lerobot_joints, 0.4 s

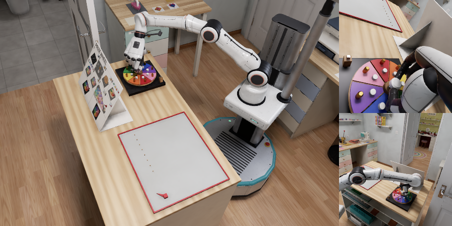R joints 72 54 49 7 102 -136, 403 -606 75, 3 1 -100, 90 43 3, 12, tips 25 42 154, 25 87 156, 9 64 89, -14 61 79, -31 59 72. Torso joints 464. Base. Camera 1360 394 1267, -52 -40 -75, -65 75 5
{"j1.pos": 72.0, "j2.pos": 53.7, "j3.pos": 48.6, "j4.pos": 7.1, "j5.pos": 102.0, "j6.pos": -135.6, "grip.pos": 9, "thumb_x.pos": 24.5, "thumb_y.pos": 42.2, "thumb_z.pos": 153.9, "index_x.pos": 24.9, "index_y.pos": 87.5, "index_z.pos": 156.3, "middle_x.pos": 9.1, "middle_y.pos": 64.1, "middle_z.pos": 89.2, "ring_x.pos": -14.4, "ring_y.pos": 61.0, "ring_z.pos": 79.4, "little_x.pos": -31.1, "little_y.pos": 59.1, "little_z.pos": 72.4, "t1.pos": 464.0, "forward.pos": 0.0, "left.pos": 0.0, "turn_left.pos": 0.0}

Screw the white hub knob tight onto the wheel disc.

{"j1.pos": 71.9, "j2.pos": 53.4, "j3.pos": 49.4, "j4.pos": 7.4, "j5.pos": 101.5, "j6.pos": -135.6, "grip.pos": 0, "thumb_x.pos": 25.3, "thumb_y.pos": 53.8, "thumb_z.pos": 149.6, "index_x.pos": 27.0, "index_y.pos": 76.0, "index_z.pos": 150.6, "middle_x.pos": 9.1, "middle_y.pos": 64.2, "middle_z.pos": 89.2, "ring_x.pos": -14.8, "ring_y.pos": 61.5, "ring_z.pos": 79.0, "little_x.pos": -30.4, "little_y.pos": 59.0, "little_z.pos": 72.4, "t1.pos": 464.0, "forward.pos": 0.0, "left.pos": 0.0, "turn_left.pos": 0.0}
